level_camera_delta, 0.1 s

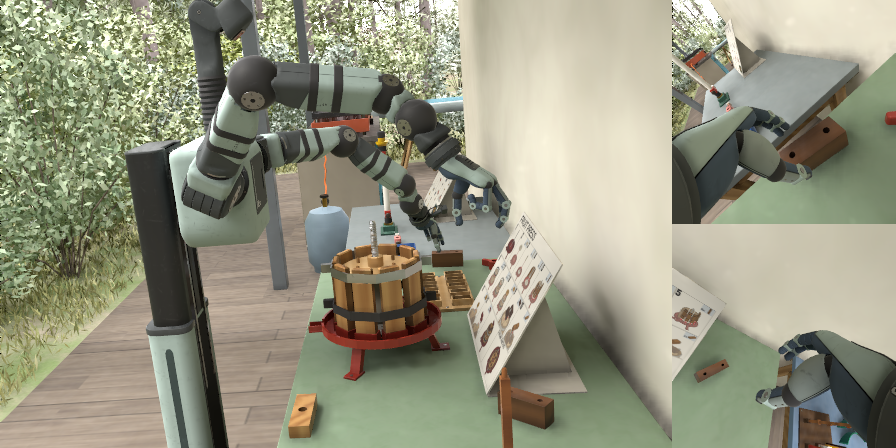R 216 300 1142, 0 100 0, 90 0 -44, 57, tips 13 4 104, 20 74 105, 5 74 105, -8 34 55. L 264 619 2089, 30 95 -6, -20 0 -98, 57, tips 12 -4 105, 20 -74 106, 5 -74 105, -8 -34 55. Base. Camera 686, -2 24 97, 99 10 0

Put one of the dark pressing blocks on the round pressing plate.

R500500500500500500501t500499500i500500500m500500500r499500500 L499518500500499499493t500498500i500504500m500504500r500500500 B500500500
